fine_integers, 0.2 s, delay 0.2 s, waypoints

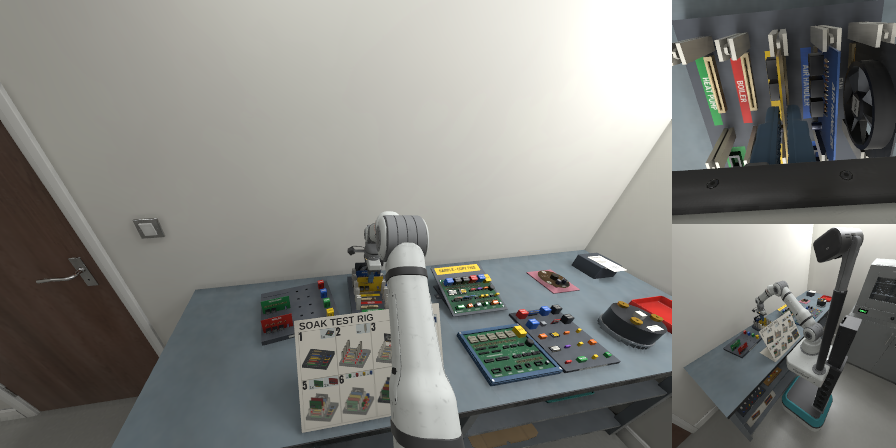R 702 -116 119, 1 0 -100, 100 -10 1, 6. Base. Camera 14 136 791, 86 -13 -49, -15 -99 0
70219,-11632,11858,23229,21115,75,571,0,0,0

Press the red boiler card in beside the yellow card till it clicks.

70216,-11624,12312,23084,21207,52,1640,-26,-3,8
